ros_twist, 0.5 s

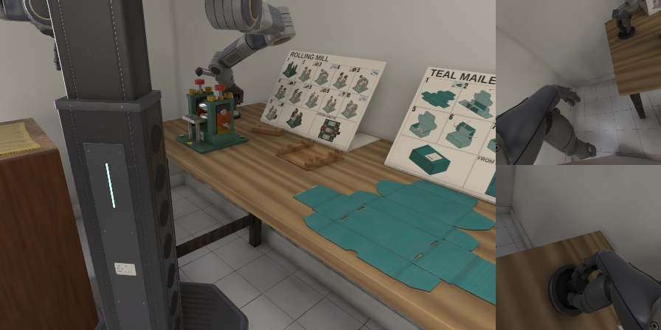R 645 -108 24, 0 0 -100, 97 -26 0, 23, tips 15 26 125, 24 64 126, 6 64 126, -10 40 66, -22 39 59. L 372 376 242, 0 0 -100, -94 34 0, 84, tips 15 3 124, 24 -96 126, 7 -96 125, -10 -40 66, -22 -40 59. Base. Camera -750 -331 411, 91 10 -41, 11 -99 0

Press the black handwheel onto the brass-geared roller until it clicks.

right_twist: {linear: {x: 0.000, y: 0.000, z: 0.020}, angular: {x: 0.00, y: 0.00, z: 0.00}}
right_gripper: {position: 0.004}
right_thumb: {thumb_x: 0.006, thumb_y: 0.049, thumb_z: -0.019}
right_index: {index_x: -0.004, index_y: -0.027, index_z: -0.009}
right_middle: {middle_x: -0.002, middle_y: -0.024, middle_z: -0.010}
right_ring: {ring_x: 0.000, ring_y: 0.001, ring_z: -0.009}
right_little: {little_x: 0.002, little_y: 0.002, little_z: -0.007}
left_twist: {linear: {x: 0.000, y: 0.000, z: 0.000}, angular: {x: 0.00, y: 0.00, z: 0.00}}
left_gripper: {position: 0.083}
left_thumb: {thumb_x: 0.000, thumb_y: 0.000, thumb_z: 0.000}
left_index: {index_x: 0.000, index_y: 0.000, index_z: 0.000}
left_middle: {middle_x: 0.000, middle_y: 0.000, middle_z: 0.000}
left_ring: {ring_x: 0.000, ring_y: 0.000, ring_z: 0.000}
left_little: {little_x: 0.000, little_y: 0.000, little_z: 0.000}
cmd_vel: {linear: {x: 0.000, y: 0.000}, angular: {z: 0.000}}
